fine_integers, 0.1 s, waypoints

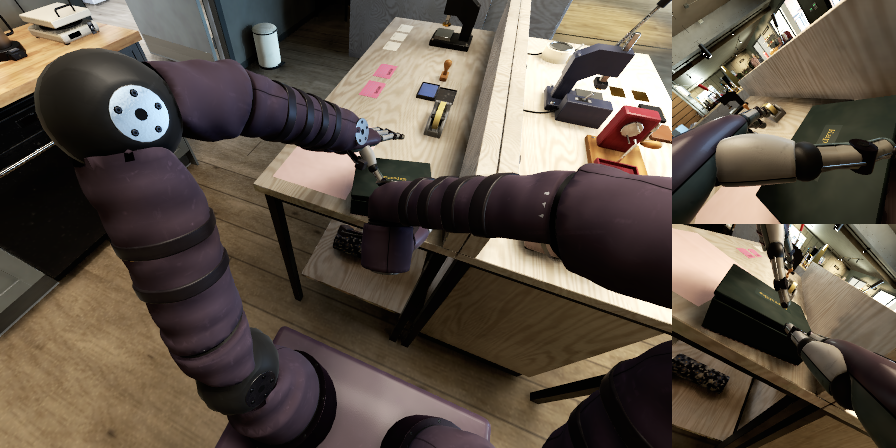R 428 47 908, 14 -2 -99, 98 -15 14, 31, tips 61 119 82, 27 159 110, 4 171 116, -18 161 111, -41 136 96. L 613 179 961, 23 -10 -97, -89 37 -25, 114, tips 115 -4 98, 27 -159 110, 4 -161 126, -16 -146 124, -36 -127 106. Camera 40 31 1488, 55 24 -80, 40 -92 0
42818,4680,90812,23041,19694,1371,3123,6092,11876,8233,2744,15944,10972,405,17054,11627,-1827,16110,11119,-4120,13604,9572,61325,17931,96143,-16605,24871,-3252,11420,11471,-410,9757,2681,-15910,10965,412,-16051,12564,-1574,-14600,12398,-3550,-12748,10635

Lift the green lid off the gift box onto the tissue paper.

42771,4686,90725,23158,19715,1295,3027,6097,11860,8291,2734,15941,10978,396,16697,12031,-1850,16124,11127,-4116,13605,9570,60278,16826,94543,-16904,24546,-3238,11420,11102,-1310,9960,2685,-15911,10961,415,-15958,12548,-1568,-14617,12381,-3570,-12879,10496
